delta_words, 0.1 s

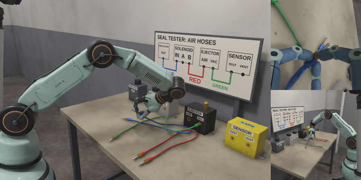R 10 454 991, -65 65 40, 17 -39 91, 13, tips 0 -15 132, 13 6 132, -13 8 132. Base. Camera 1388, 0 32 95, 100 0 0

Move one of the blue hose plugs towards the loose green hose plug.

R left 1 down 8 near 40 tipnear 3 ccw 2 tipright 4 close 13t500506496i495497497m506495495
